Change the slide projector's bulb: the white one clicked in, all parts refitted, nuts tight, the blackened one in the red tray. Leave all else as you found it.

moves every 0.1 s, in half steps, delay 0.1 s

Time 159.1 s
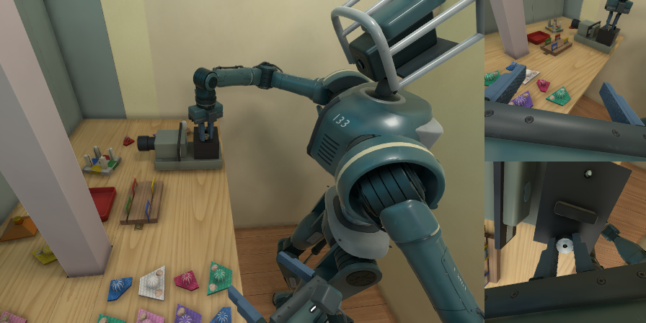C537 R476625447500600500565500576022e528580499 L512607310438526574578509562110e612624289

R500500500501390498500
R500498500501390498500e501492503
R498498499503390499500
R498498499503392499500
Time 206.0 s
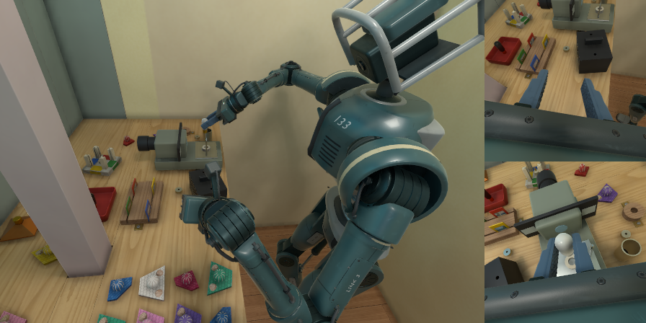C537 R473623457423564498497499600022e557584520 L479610356464554576593528524050e544640303

R501550496500496500500
R501530498
R500514500
hold
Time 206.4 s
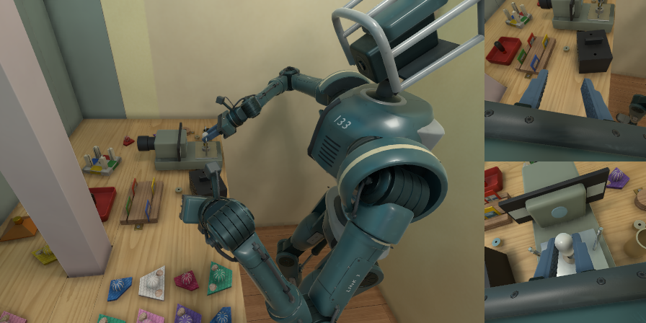C537 R473632457423564496494500600022e558588519 L479610356464554576593528524050e544640303

hold
R499500502
R499502502500498500500
R499504504
R501506504
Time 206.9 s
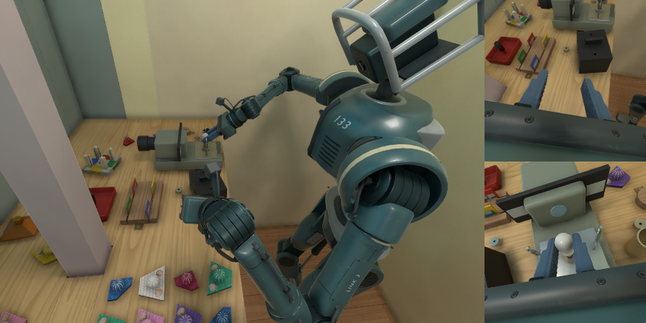C537 R473633457423564495494500600022e558588520 L479610356464554576593528524050e544640303

R501508503
R499508502
R499508502
R499510502
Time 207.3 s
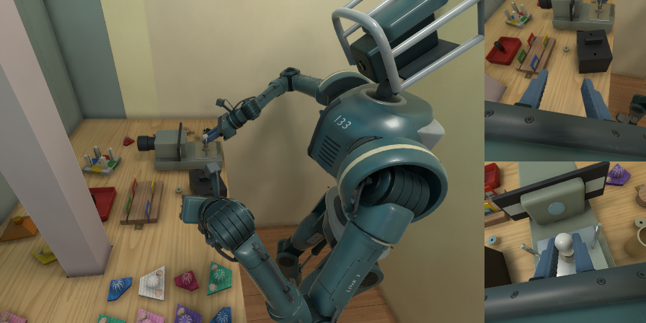C537 R473634458424564495493500600022e559588520 L480610356464554576593528524050e544640303

R497514501
R497510501
R497508501
hold
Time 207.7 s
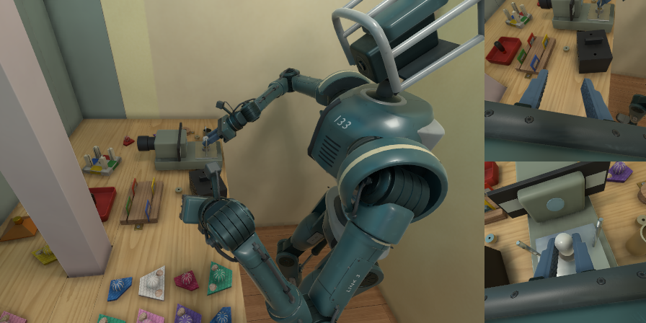C537 R473636458424564495493500600022e559589520 L480610356464554576593528524050e544640303

R497508503
R497512503
R497516503
R497520503
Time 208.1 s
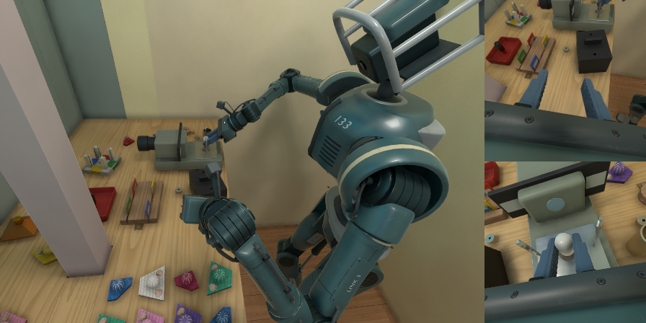C537 R473636457423563495493500600022e559589520 L480610356463554576593529524050e544640303

R497526503
R497530503
R497534503
R497538503
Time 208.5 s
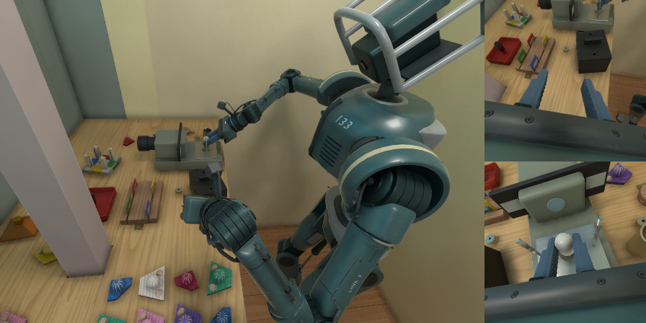C537 R474636457422562495493499600022e559590520 L480610356463554576593529524050e544640303

R495544503
R495548503
R495550503
R495504503500500500500
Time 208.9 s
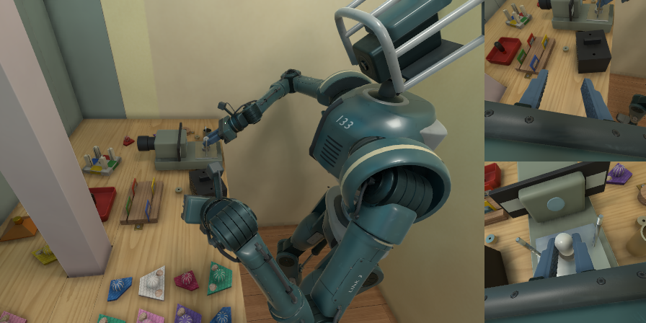C537 R474637457421562495493500600022e559590520 L480609356463554576593529524050e544640303

hold
hold
hold
hold
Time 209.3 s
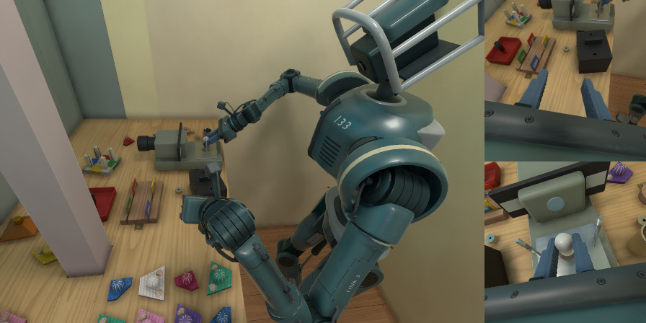C537 R474637457422563494493500600022e559590520 L480610356464554576593528524050e544640303

hold
R496504501502502501500
R496504501501502498500
R496502501
R497498501
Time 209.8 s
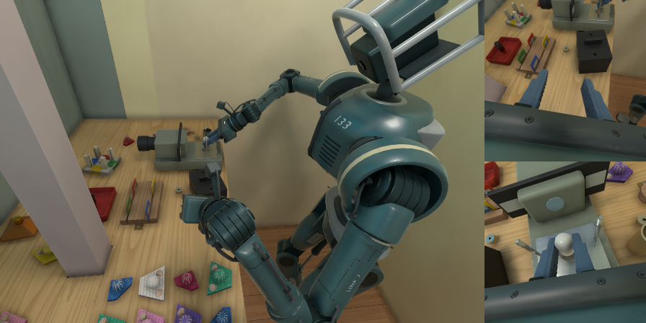C537 R473637457423563495494500600022e559589520 L480610356464554576593529524050e544640303

hold
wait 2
R497498501502500501511
hold
hold
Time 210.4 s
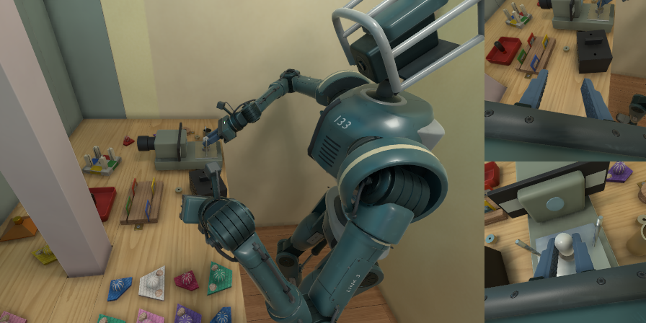C537 R473636458423563495494500600027e559589520 L479610356464554576593528524050e544640303

hold
R504496499
R511488499
R519478506501502498500
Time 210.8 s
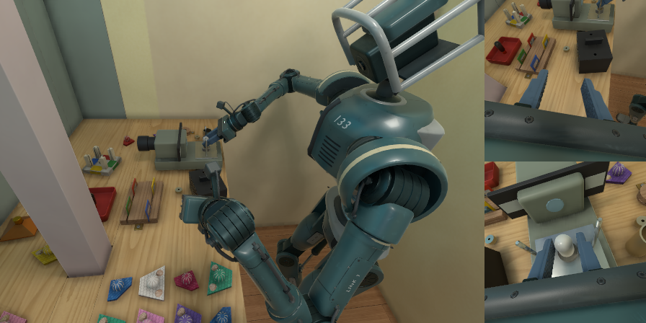C537 R474636458423563495494500600033e560589520 L479610356464554576593528524050e544640303

R528470517501506498500
R532474539499514497500
R527486567499524496500
R519498588498530493523
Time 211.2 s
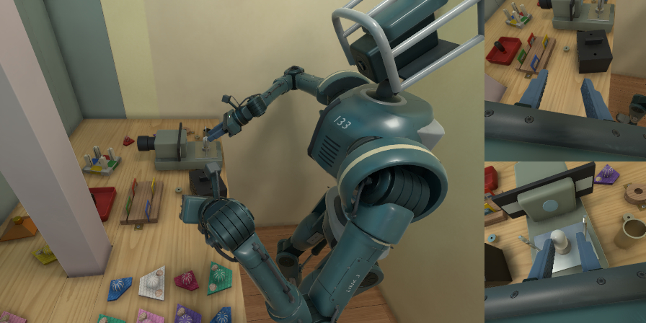C537 R480630464424565501501500600033e567585523 L479610356464554576593528524050e544640303

R511508591499534491500
R503520585499534491500
R492532573498528493500
R487536555497522495500
